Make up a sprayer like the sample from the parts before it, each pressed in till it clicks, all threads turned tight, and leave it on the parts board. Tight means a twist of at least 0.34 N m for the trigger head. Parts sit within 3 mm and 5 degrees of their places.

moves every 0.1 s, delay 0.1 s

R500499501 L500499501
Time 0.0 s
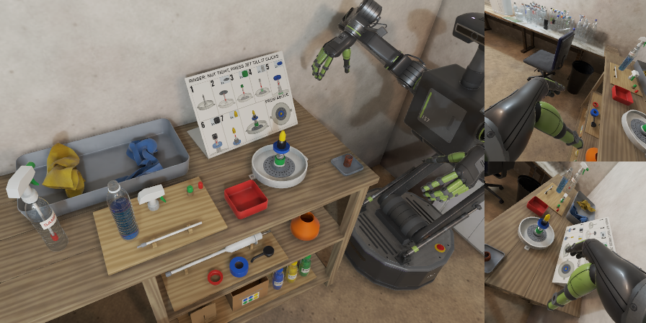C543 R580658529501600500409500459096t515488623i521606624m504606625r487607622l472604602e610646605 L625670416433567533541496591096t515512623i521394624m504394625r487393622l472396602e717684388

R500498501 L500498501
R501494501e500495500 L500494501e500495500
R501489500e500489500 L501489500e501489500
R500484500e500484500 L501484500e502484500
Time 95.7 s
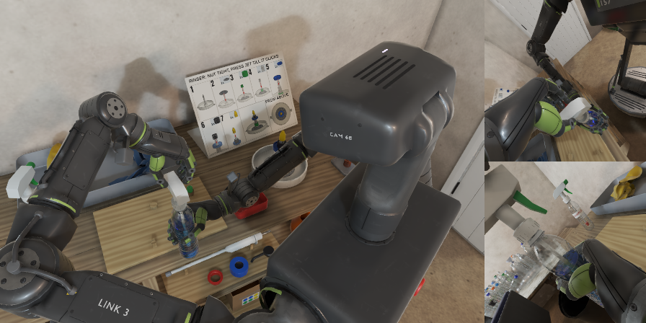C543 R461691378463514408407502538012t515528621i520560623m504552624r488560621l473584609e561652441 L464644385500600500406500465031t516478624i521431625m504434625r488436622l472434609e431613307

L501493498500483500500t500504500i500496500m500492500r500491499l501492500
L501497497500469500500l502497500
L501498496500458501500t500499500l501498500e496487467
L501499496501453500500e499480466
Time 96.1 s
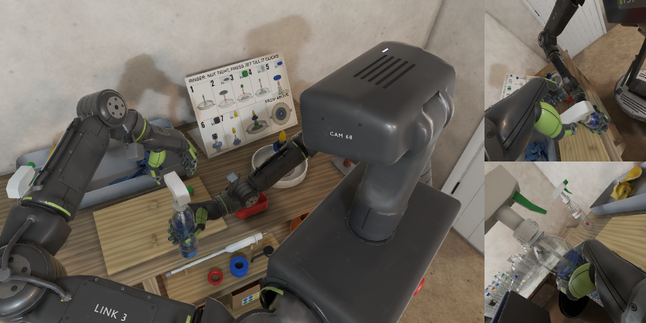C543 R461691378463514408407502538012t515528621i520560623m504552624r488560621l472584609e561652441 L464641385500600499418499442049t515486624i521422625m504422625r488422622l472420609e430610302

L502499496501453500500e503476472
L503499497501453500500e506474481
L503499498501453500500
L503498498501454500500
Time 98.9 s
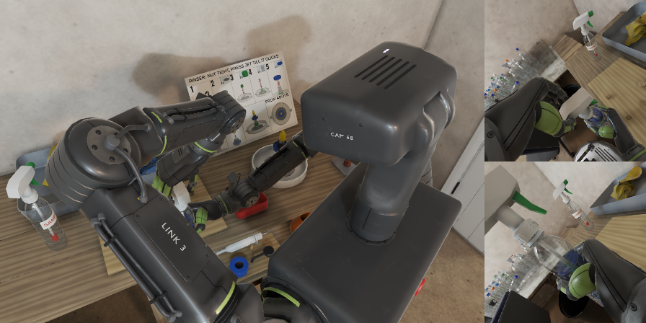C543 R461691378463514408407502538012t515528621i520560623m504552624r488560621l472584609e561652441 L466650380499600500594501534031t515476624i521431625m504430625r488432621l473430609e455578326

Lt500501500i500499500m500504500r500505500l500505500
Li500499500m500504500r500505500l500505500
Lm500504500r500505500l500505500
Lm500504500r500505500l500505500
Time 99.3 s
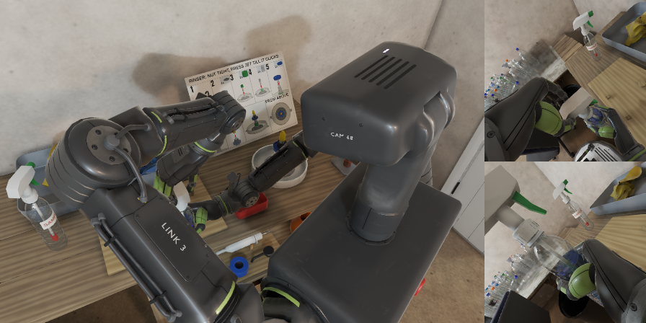C543 R461691378463514408407502538012t515528621i520560623m504552624r488560621l472584609e561652441 L466650380499600500594501534028t515476625i521431625m504435625r488438621l473436609e455578326

Lm500504500r500505500l500505500
Lt500496500i500501500m500501500r500499500l500501500
Lt501482496i500508498m500502499r500497500l500497500
Lt503470490i499514496m500505497
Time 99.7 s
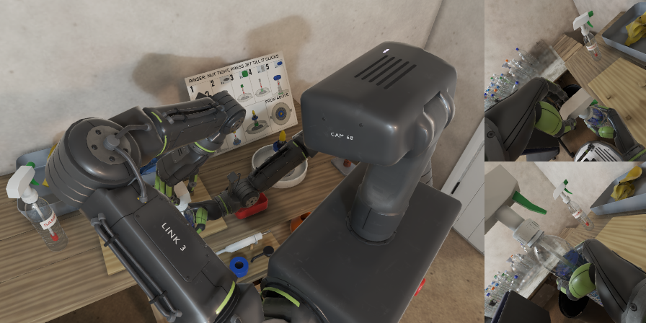C543 R461691378463514408407501538012t514528621i520560623m504552624r488560621l472584609e561652441 L466650380499600500594501534028t515477625i521432625m504438625r488443622l473441609e455578326

Lt503467487i499517495m500509496
Lm501511496
Lt503469488i500519494m501513495r500501500l500501500
hold
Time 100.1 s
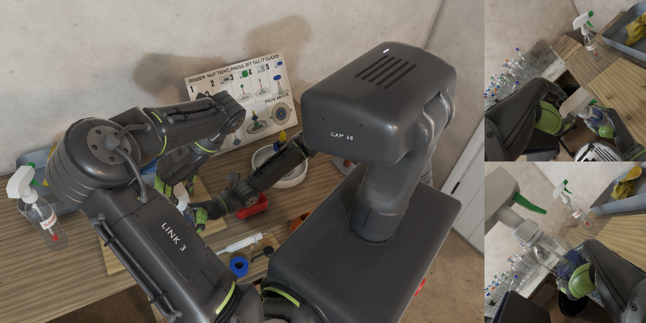C543 R461691378463514408407502538012t515528621i520560623m504552624r488560621l472584609e561652441 L466650380499600500594501534022t516471624i521432625m504436625r488440622l473438609e455578326

R501498499500500501500 Lt502470488
hold
hold
L499499498500508500500
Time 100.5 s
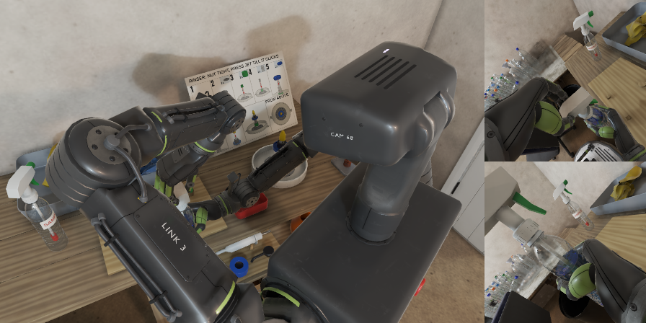C543 R461691378463513408407502538012t515528621i520560623m504552624r488560621l472584609e561652441 L466650380499600500594501534022t516472624i522433625m504436625r488441622l473439609e455578326

L497499498500517500500
L495499498500530500500
L493499498500541500500e480501468
L492499498500547500500e476505462
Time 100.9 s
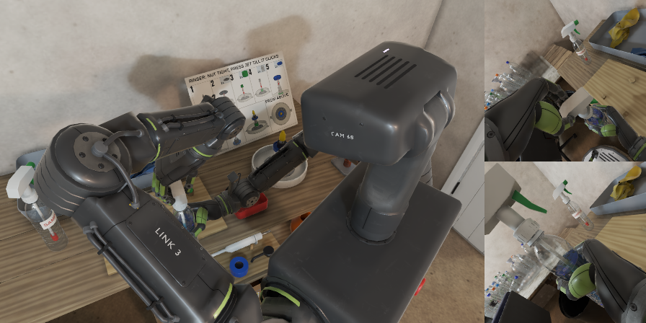C543 R461691378463513408407502538012t515528621i520560623m504552624r488560621l472584609e561652441 L464650380499600500599501510022t516472624i522433625m504436625r488441622l473439609e452578321

L493499500500547500500e473511459
L494499502500547500500e473517459
L494500503500547500500e475522459
L495500504500547500500e478525462
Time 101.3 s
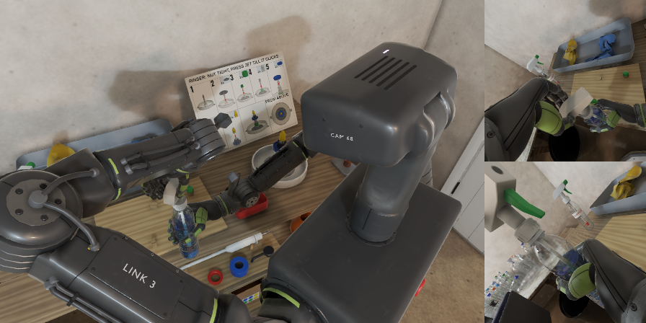C543 R461691378463513408407502538012t516528621i520560623m504552624r488560621l472584609e561652441 L461650381500600500583500444022t516472624i522433625m504436625r488441622l473439609e442581304

L496500505500547500500e481527468
L497499506500545500500e485526477
L498499506500542499500e488524486
L500500506499541499500
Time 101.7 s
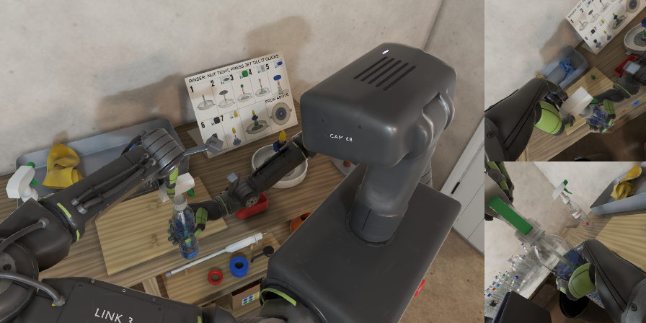C543 R461691378463513408407502538012t516528621i520560623m504552624r488560621l472584609e561652441 L459650383499600500529500404022t516472624i522433625m504436625r488441622l473439609e434591290

L501500507500541500500e489532505
R501499499 L502500507500543500500e488545515
L503500506499545499500e492542525
L505500506498547499500
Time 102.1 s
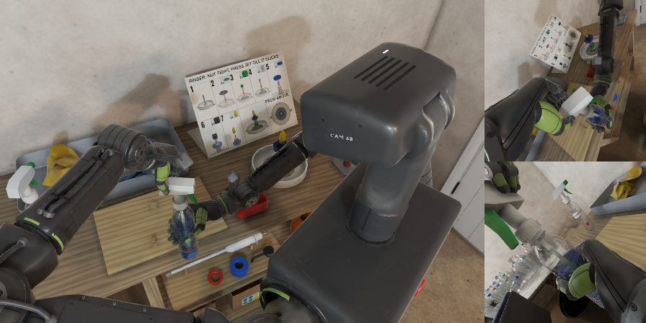C543 R461691378463513408407502538012t515528621i520560623m504552624r488560621l472584609e561653441 L459650386498600500468500405022t516472624i522433625m504437625r488441622l473439609e430605291

L507499505499548499500
L509500504499548499500t496468488
L511500503499549500500t493468487m500508496e512509546
L510499502499544500500t489468487i500520493m500506497e515503544
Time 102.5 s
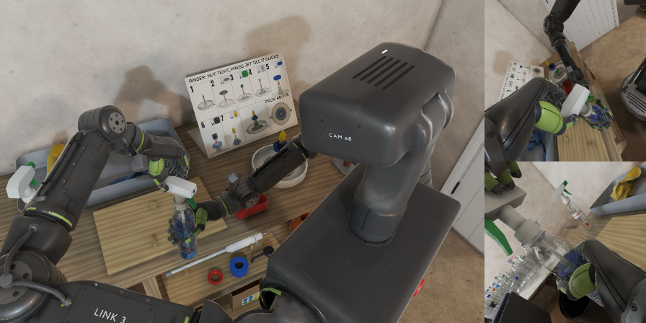C543 R461691378462513408408501538013t514528621i520560623m504552625r488561621l472584609e561653441 L461650389499600500416499446021t525472624i520432625m504441624r488441622l473439609e430615305

L509499501499533499500e513503533
L506500499499521500500t485469487i501520494e509503521
Rt505526491i500489497l500499500 L504498498500511500500e505500511
R500498497501498499500 L502500498t483470487m501506497e503500506
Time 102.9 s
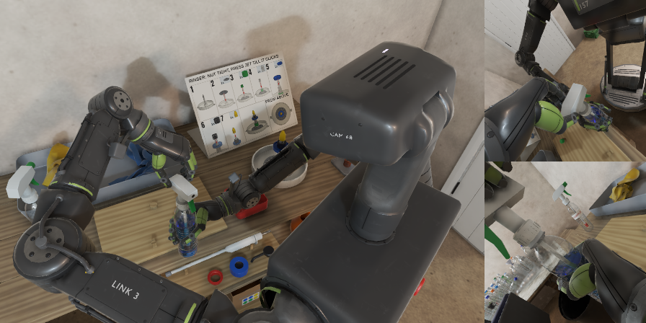C543 R461691379461513409408501539010t513528621i520557623m504551624r488560621l472584609e562654441 L463650390500600500400500491020t526471624i518431625m504441624r488441622l473439609e434616318

Lt482470487i502522493
hold
L502500499499504500500
L503500499499510500500
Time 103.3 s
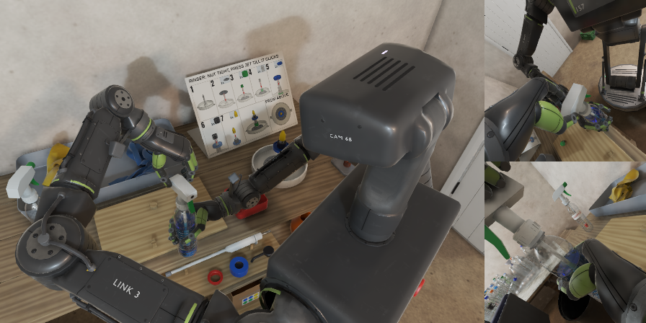C543 R461691378461513409408501540010t513529621i521558623m504550624r488560621l472583610e562654441 L463650390500600500400500493020t526471624i518431625m504441624r488441622l473439609e434616319

L504500498500516500500
L504500498500518500500
L503500498500515500500
Rt506526491m500497499r500499500l500499500 L502500498500509500500
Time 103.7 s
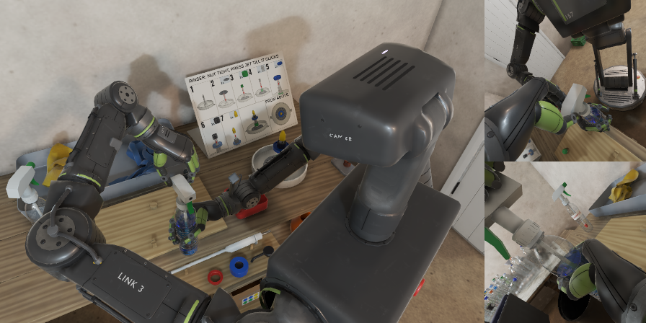C543 R461691379461513409408501540008t514529621i521557623m504548623r488559620l472583609e562655441 L464650390500600500400500509020t526471624i518431625m504441624r488441622l473439609e437616323

hold
hold
R499496499 L499498500500496501500
R497493501 L496496502500490501500
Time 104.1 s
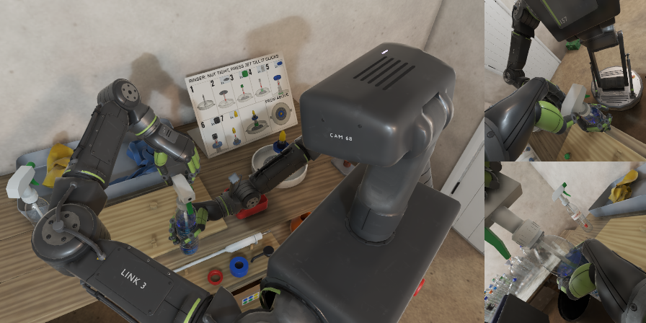C543 R461691379460514409408501540007t514530621i521557623m504548623r488558620l472582609e563655441 L465650390500600500401500515020t526471624i518431625m504441624r488441622l473439609e437616324

R493490505 L491492506500487500500
R490488509501496499500 L487490510500486500500t483469486i502523492e501493500
R486488515 L482491515500485500500e504490506
R482490519501497499500 L479493519500486500500
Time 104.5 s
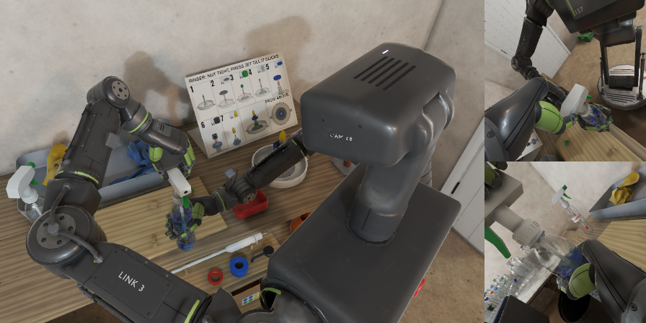C543 R458688381462513409408501539008t515530621i521557623m504548623r488558620l472582609e559650442 L461647393500600500400500494021t522471624i519431626m504439624r488441622l473439609e437615323

R479494522501497499500m500499500r500499500l500499500 L477497522500491501500t486469487i501521493
R478497524501497500500 L477499524500497501500
R480503522501497500500 L479506523500500501500
R483508518 L483511519
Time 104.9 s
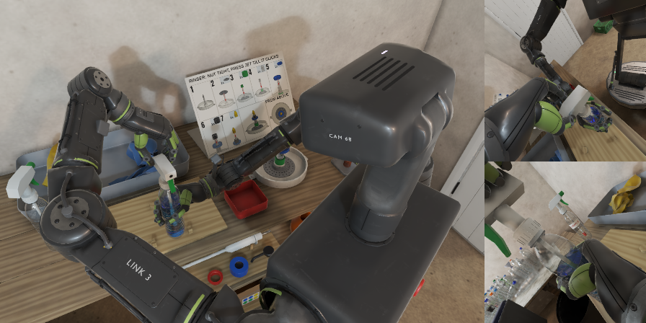C543 R449686391464513408407501537008t516530621i521557623m504548623r488557620l472581609e549642441 L451645402501600500402501479022t518472624i521432625m504438625r488441622l473439609e441612330

R488512513502498500500 L488515512
R493514508 L492517507
R497512503 L496515503
R499509500501498500500 L499512499500501501500
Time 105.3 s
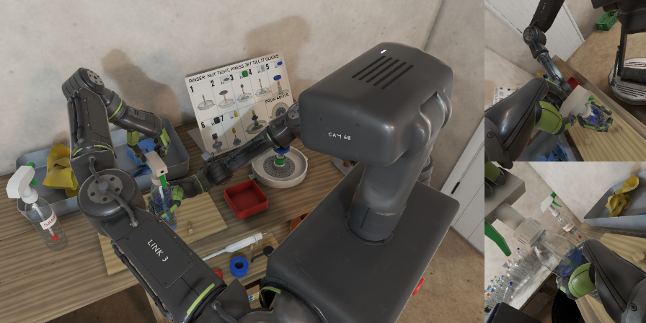C543 R443692398465513407407501536008t516530621i521557623m504548624r488557620l472581609e542643437 L444651410501600500402500478022t518472624i521432625m504438625r488441622l473439609e450614341

R500505499 L501508497
R500502499 L501505496
hold
R501499499
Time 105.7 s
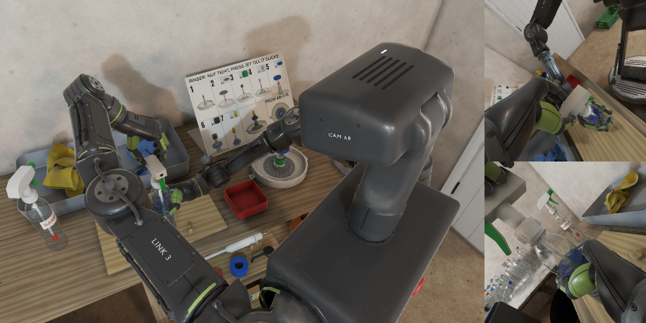C543 R442695398465513407406501535008t517530621i521557623m504548624r488557620l472581609e540646435 L444654410500600500403500477022t518472624i521432625m504438625r488441622l473439609e450616342

hold
hold
R501499499500499499500t501513496i500494498 L502501497t495484495i500510497m501505498
Rt499500500i499500500m500501500 L502500497t501500500i500500501m500501500
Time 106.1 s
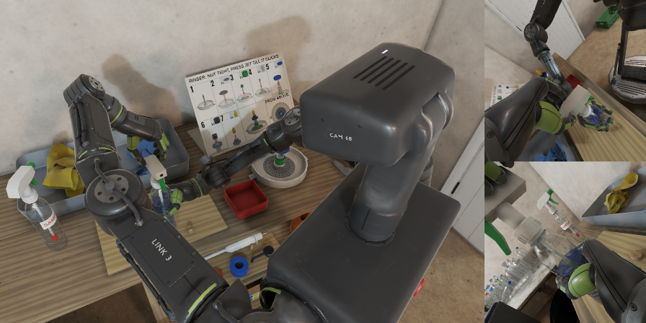C543 R442695398465513407406501535008t517530621i521557623m504548624r488557620l472581609e540646435 L444654410500600500403500477022t518472624i521432625m504438625r488441622l473439609e450616342

Rt500498500i500502500m500502500r500502500l500502500 Lt500502500i500498500m500498500r500498500l500498500
Rt501497500i500504500m500504500r500505500l500503500 Lt499504500i500496500m500496500r500495500l500495500
R501499499501499500500t501492501i501511501m500517501r500513501l500507500 Lt497510500i500490500m500491500r500489500l500486500
Rt500477502i500527502m500538501r500526501l500515496 Lt495514499i500485499m500485500r500484500l500486501
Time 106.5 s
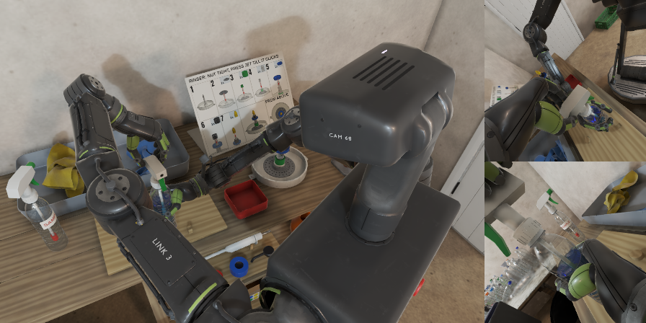C543 R442695399465513407406502535016t516525622i520561623m504551624r488559620l472583609e540645435 L444654410500600500402500478027t520475624i521429625m504436625r488439622l473437609e451616342

Rt499464501i500537501m500539502r500533501l500516494 Lt496509500i500492500r500487500l500487500
Rt499472500i500525500m500525501l500515493 Lt498503500i501500500m500493500r500491500l500493499
Rt499488499m500514499r499514500 L502499496500497500500t499499500i500504500
Rt499500500i500501500m500506499l500504498 L504499493500493500500
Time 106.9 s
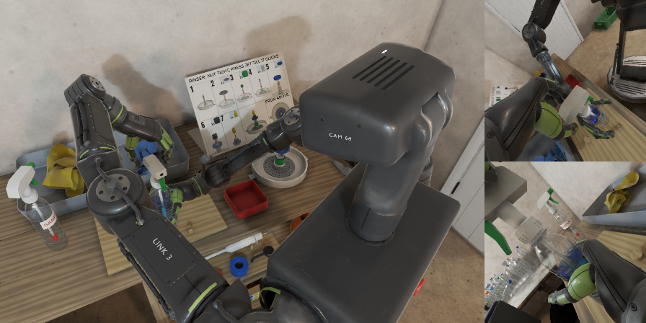C543 R442695398466514407406502535086t516492624i521596625m504591626r488592622l472601604e540645435 L444655410500600500402500479052t515487624i521418625m504422625r488423622l473421609e451616343

Rl500499501 L506500490501488500500e472503469
Rt500502501r500501500l500496502 L507500487501484500500e471502465
Rt500504500l500494503 L507500487500483500500e478502467
Rt500504500l500495503 L508501488500483500500
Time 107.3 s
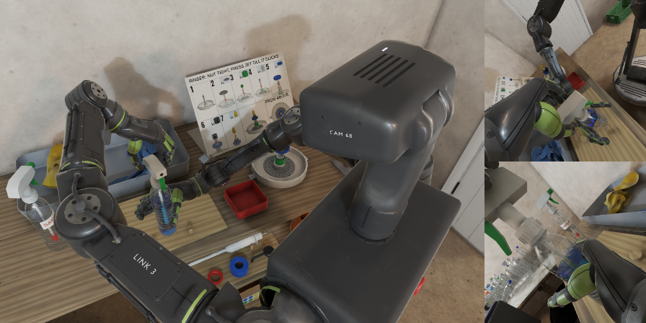C543 R442695399466514407406502535090t515492624i521597625m504597625r487597622l472603603e540645435 L446655407499600500407499463049t515485624i521421625m504422625r488421622l473420609e441616330

Rt500503500l500496502 L508499489501484500500
R501498500t500501500l500498501 L507498490501486499500
L505500493500492499500
Rt500499500l500501500
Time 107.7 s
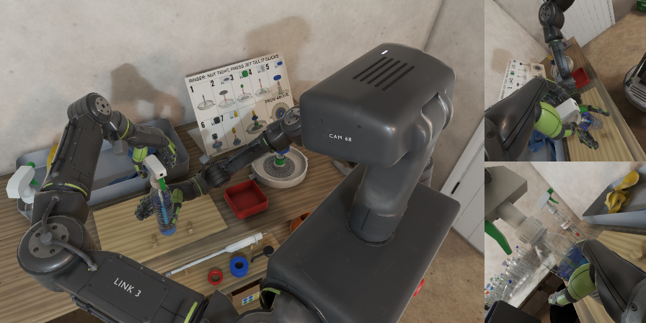C543 R442695398466514407406502535086t515496624i521597625m504597625r488597622l472597606e540645435 L449655403499600500418499443049t515485624i521421625m504422625r488421622l473420609e434617318

hold
Lt500495500i500505500m500504500r500505500l500506500
hold
L501498499t500495500m500504500r500505500l500506500
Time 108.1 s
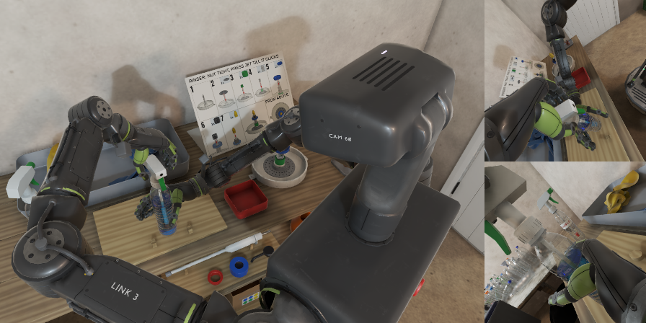C543 R442695398466514407406502535087t515495624i521597625m504597625r488597622l472598606e540645435 L449655402500600499419499441047t515484624i521422625m504422625r488422622l473421609e434617317

Lt500496500i500504500m500504500r500505500l500506500
Lt500497500i500504500m500504500r500505500l500505500
Lt500497500i500504500m500504500r500505500l500505500
Lt500497500i500504500m500504500r500505500l500505500
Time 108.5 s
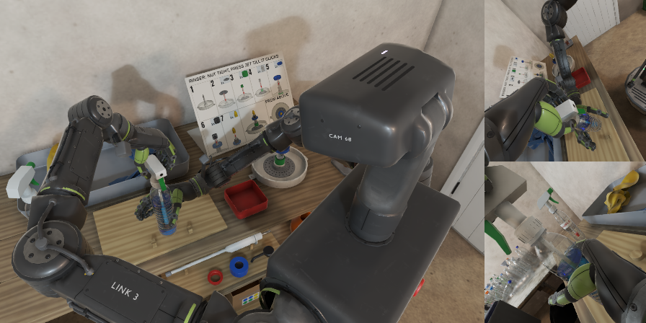C543 R442695398466514407406502535087t515495624i521597625m504597625r488597622l472598606e540645435 L449655402500600499419500441036t515479624i521428625m504428625r488429622l473429609e434617317

Lt500496500i500504500m500504500r500505500l500504500
Li500504500m500504500r500505500l500504500
Rt500502500 Lt500496500i500504500m500504500r500505500l500504500
Lt500501500i500504500m500504500r500500499l500504500
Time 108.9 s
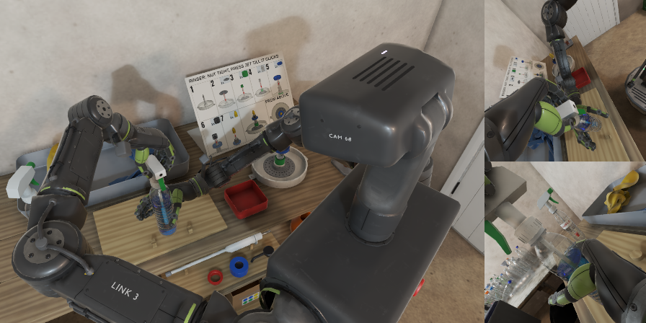C543 R442695398466514407406502535087t515495624i521597625m504597625r488597622l472598606e540645435 L449655402500600499419500441028t515475624i521433625m504433625r488434622l473434609e434617317

Li500504500m500504500r500499500l500504500
R501499499 Lt500499500i501500500m500499500r500501500l500502500
Lt501484497i500504499m500501500r500501500l499500500
Lt502472492i500510497m500505498r500504499
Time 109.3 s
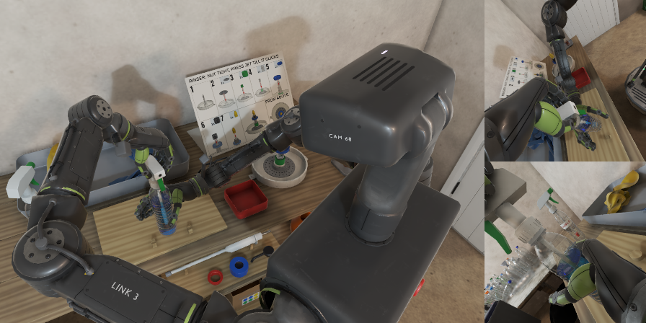C543 R442695398466514407406502535085t515497624i521597625m504597625r488597622l472598606e540645435 L449655402500600499419500441026t515477624i521436625m504436625r488435622l473439609e434617317

Lt503465487i499517494m500509497r500505498l500501500
Lt502468487i499518493m500509496l501502500
Lt502468487i499520493m501511496l501503500
R501499500
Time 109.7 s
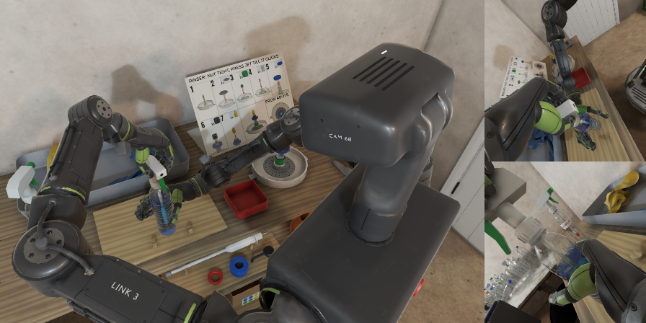C543 R442695398466514407406502535085t515497624i521597625m504597625r488597622l472598606e540645435 L449655402500600499419500441022t516472624i521435625m504436625r487437621l473438609e434617317

R503499504
R505499508 Ll500502499
R507498514
R508498520
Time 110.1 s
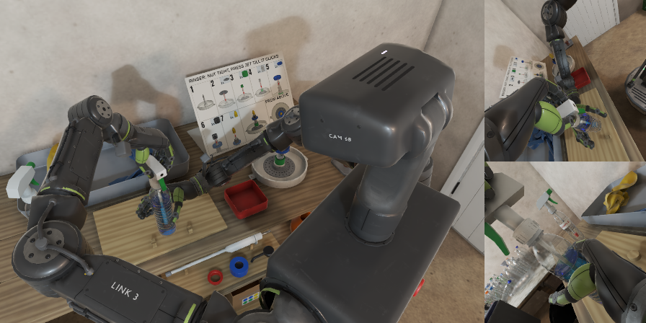C543 R443695400466514407406502535085t515497624i521597625m504597625r488597622l472598606e540645435 L449655402500600499419500441022t517472624i521435625m505436625r487437621l473440609e434617317

R510498526
R512499529 Lt500468487i499521493m500510496r501503499l501501500
R512499527
R510499522
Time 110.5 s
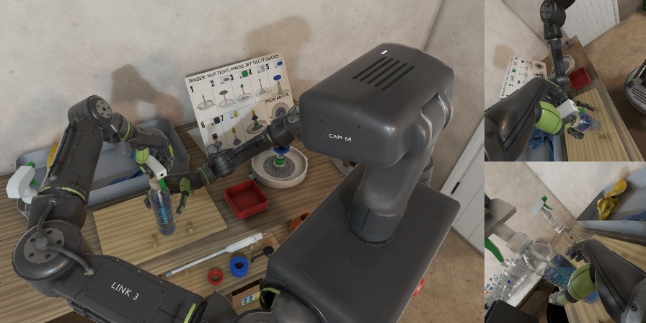C543 R447695411466514407406501535085t515497624i521597625m504597625r488597622l472598606e543644437 L449655402500600499419500441022t517472624i521435626m504436625r487437621l473440609e434617317

R507499516
R505499511
R503499505
Lt499468487
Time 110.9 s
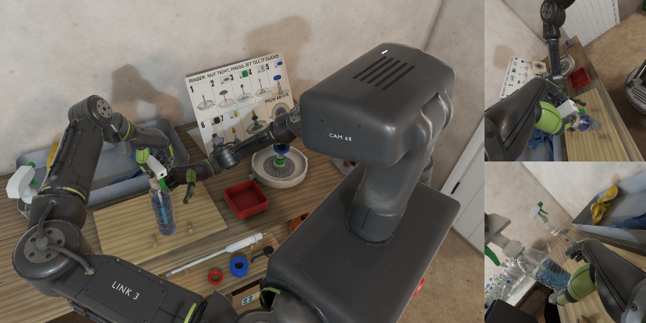C543 R450695419466513407406501535085t515497624i521597625m504597625r488597622l472598606e544644438 L449655402500600499419500441022t517472624i520435626m504436625r488437621l473440609e434617317

hold
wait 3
R500498498
hold
hold
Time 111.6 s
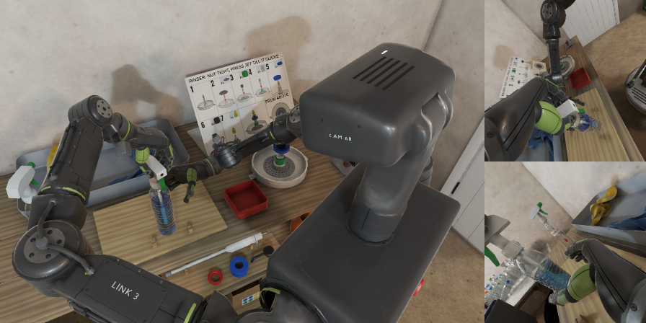C543 R450695419466513407406501535085t515497624i521597625m504597625r488597622l472598606e544644437 L449655402500600499419500441022t517472624i520435626m504436625r488437621l473440609e434617317

hold
Rm500499500 Lt498468487i500521492r500502500l501501500
Rt500498500i499502500m500488499r500493500l500498501
Rt500495500i497506500m501460483r500469493l502480505
Rt500492499i495507499m502453464r501449471l506452494 Lr500504499
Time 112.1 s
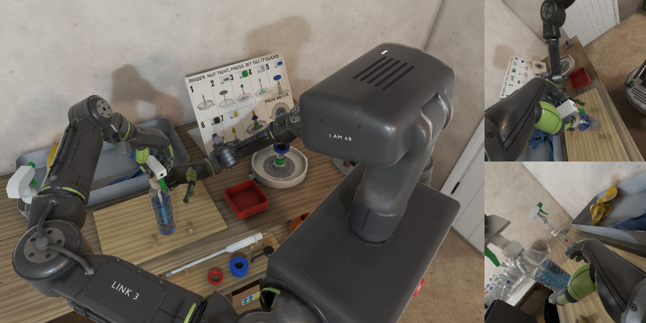C543 R450695419466513407406501535084t515496624i521598625m504594625r488596622l472597606e544644437 L449655402500600499419500441022t516472624i521435626m504436625r488437622l473439609e434617317

Rt500493499i495505499m502464453r503453449l508444467
Ri497502499r502475456l504465452
Rr501494474l501489462
Rm500499496r500500495l500500485
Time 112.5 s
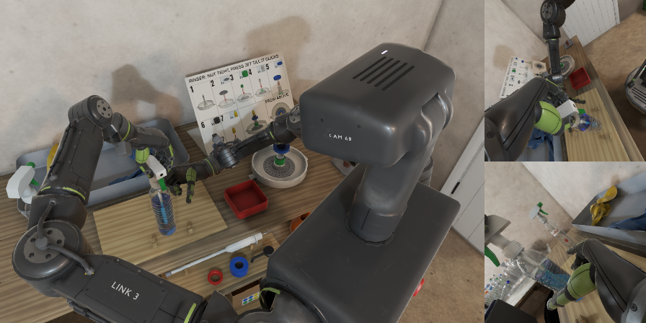C543 R450695419466513407406501535071t515488623i515604624m506545579r490540575l479538578e544644437 L449655402500600499419499441022t516473624i522435626m504436625r487437622l473439609e434617317

Rr500500498l500501495
Rr500500498l500501497
hold
Rr500500498
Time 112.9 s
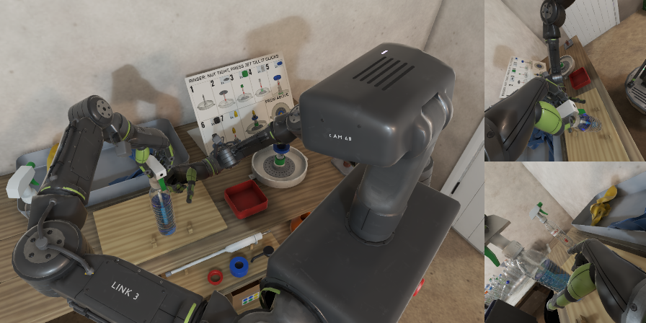C543 R450695419466513407406501535072t515488623i515605624m506544575r490540568l478539561e544644437 L449655402500600499419499441022t516473624i522435626m504436625r487437622l473439609e434617317

hold
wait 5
R504499499504504500500t500508501i500496501
R506498500509509501500t500516501i500488502
R510498502516514501500t500516498i500488501
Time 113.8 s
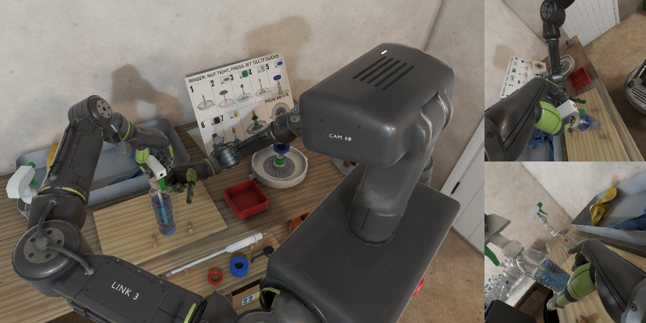C543 R450696419464515408407501537069t515489623i515604624m506544575r490540566l478539560e545644438 L449655402500600499419500441022t516473624i522435626m504436625r487437622l473439609e434617317

R512498502521517500500t500513493i500487495
R512497503522516499500t501513485i500489490
R510498503520513497500t501510486i501487483
R508499504519509495500t501511489i501490487
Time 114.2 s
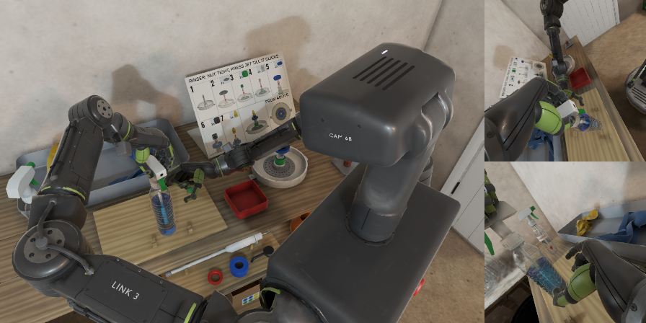C543 R454696421445538426417488555040t515510617i515586621m506544575r490540566l478539560e563643445 L449655402500600499419499441022t516473624i522435626m504436625r487437622l473439609e434617317

R507500505518506494500i501492492
R506498506517504493500t501509497i500499502m500500499r500501499l501500499
R505498507516502493500t500502500i500497500l501500500 L500499499501499500500
R503497507515499492500t500504499i501494497m500500498r500500499l500500499 L500499499501498500500
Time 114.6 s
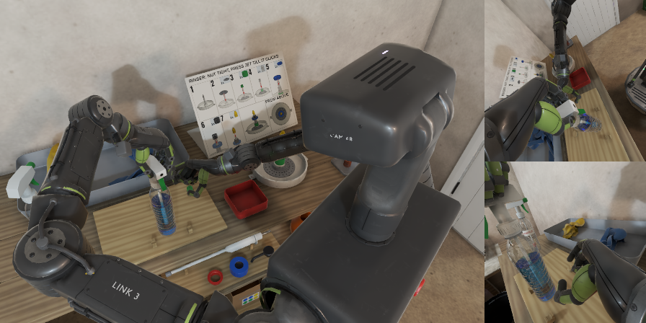C543 R457697424444561444421480558023t516521606i516575608m506544575r490540566l478539560e575655442 L449655402500600499419499441022t516473624i522435626m504436625r487437622l473439609e434617317

R501498508514497491500t500507498i502488494m500500497r500500497l500500497e490477508 L500499499500497500500
R501498509513495490500t500498500i500500499m500500501r500500501l500500501e486467510 L501499499500496500500
R501499509512494490500i499504502r500500501l500500501e483465509 L501499499500494500500
R501499509512492490500m500500502 L501499499500493500500
